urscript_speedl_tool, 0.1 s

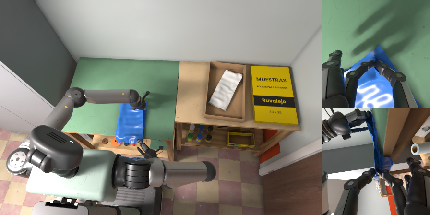R -224 1330 393, -64 6 77, -1 100 -8, 0, tips 0 -9 146, 23 77 145, 0 4 148, -23 78 145. L -214 1321 648, 3 94 33, 70 22 -68, 0, tips 0 6 146, 23 -84 143, 0 -10 148, -23 -86 141. Base. Camera 2150, -6 90 43, 100 6 0

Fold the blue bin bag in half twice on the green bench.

speedl(in_tool([0.000, 0.000, 0.000, 0.00, 0.00, 0.00]), a=5) # right
rq_move(255) # right
set_thumb([0.000, 0.000, 0.000]) # right
set_index([0.000, 0.000, 0.000]) # right
set_middle([0.000, 0.000, 0.000]) # right
set_ring([0.000, 0.000, 0.000]) # right
speedl(in_tool([-0.001, 0.007, 0.000, 0.00, 0.00, 0.00]), a=5) # left
rq_move(255) # left
set_thumb([0.000, 0.000, 0.000]) # left
set_index([0.000, 0.000, 0.000]) # left
set_middle([0.000, 0.000, 0.000]) # left
set_ring([0.000, 0.000, 0.000]) # left
set_base([0.000, 0.000, 0.00])
